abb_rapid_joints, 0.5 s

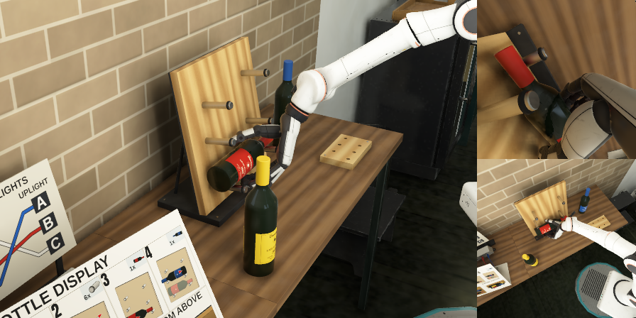R joints 20 31 96 27 32 134, 786 -202 126, 93 -6 -36, -34 21 -92, 92, tips 20 12 176, 30 124 178, 5 126 178, -18 124 173, -40 125 155. Torso joints 489. Base. Camera 930 1244 897, -8 -88 -47, -100 8 2
MoveAbsJ [20.1,30.9,95.9,26.8,32.0,134.5], vmax, fine, tool0;
g_MoveTo 91.7;
Set_thumb [20.4,11.6,176.5];
Set_index [30.0,123.5,178.1];
Set_middle [5.4,125.8,178.0];
Set_ring [-18.2,124.5,172.7];
Set_little [-39.8,125.2,155.1];
Set_torso [488.6];
Set_base [0.0,0.0,0.0];

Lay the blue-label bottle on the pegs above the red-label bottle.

MoveAbsJ [21.7,19.4,108.0,28.3,32.4,131.6], vmax, fine, tool0;
g_MoveTo 96.5;
Set_thumb [20.7,7.8,176.4];
Set_index [30.0,126.0,178.1];
Set_middle [5.4,124.8,178.0];
Set_ring [-18.2,125.6,172.6];
Set_little [-38.6,127.7,154.5];
Set_base [-0.1,0.0,0.0];
